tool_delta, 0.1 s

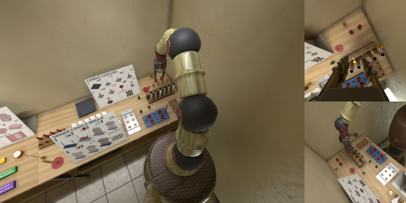R 60 802 707, 0 100 5, 100 0 -3, 46. Base. Camera 1853, 0 87 50, 100 0 0

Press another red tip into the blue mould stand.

R558491532500499502500 B500500500
